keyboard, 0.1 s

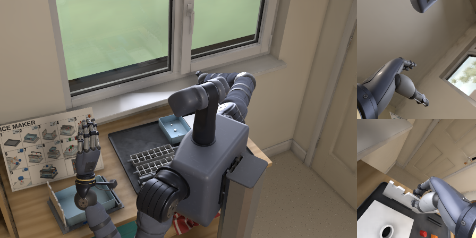R 257 1414 1824, 0 100 0, 91 0 42, 3, tips 15 36 125, 24 54 126, 7 54 126, -10 40 66, -21 39 60. L -271 943 1067, -36 -47 81, -49 83 26, 96, tips 15 12 123, 21 -106 124, 4 -106 125, -13 -107 122, -28 -104 102. Base. Camera 1532, 2 64 77, 100 -3 0

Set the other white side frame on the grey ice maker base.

R> x3 thumb 0 4 -1 index 0 -2 0 middle 0 -2 -1 ring 0 -1 -1
